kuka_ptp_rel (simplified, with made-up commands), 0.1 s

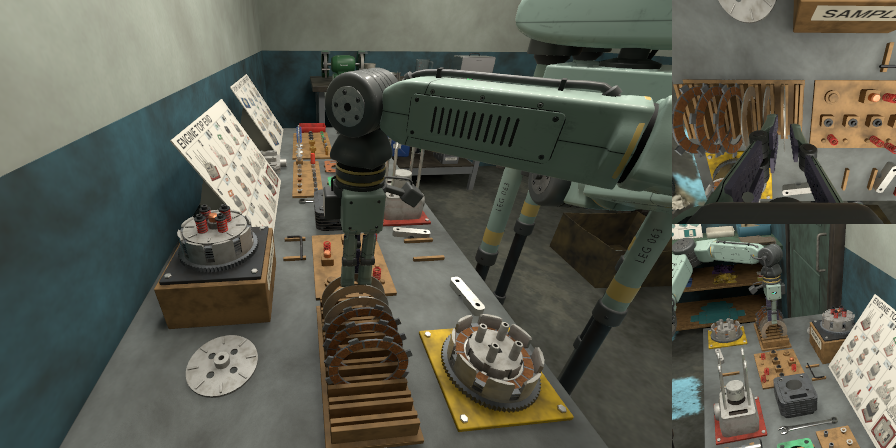R joints -40 110 79 115 -113 -91 -40, 620 -152 118, 0 -1 -100, -59 -81 1, 15. Torso joints 595. Base. Camera 903 116 431, -58 -64 -51, -75 67 1

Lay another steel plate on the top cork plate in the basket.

GRIP(0.0)
